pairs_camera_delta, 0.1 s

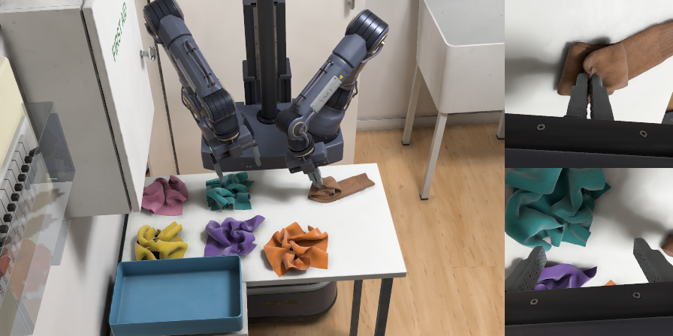R -36 3 1772, 23 72 65, 90 -41 14, 100. L 186 38 1819, 37 69 62, 93 -25 -27, 4. Base. Camera 2169, -5 -75 -66

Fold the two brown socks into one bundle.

R: position x=+0 y=+0 z=+0 | L: position x=-1 y=-2 z=-2 rotation rx=+0.0 ry=+0.2 rz=+0.1 grip=+18 | base forward=+0 left=+0 turn_left=+0.0
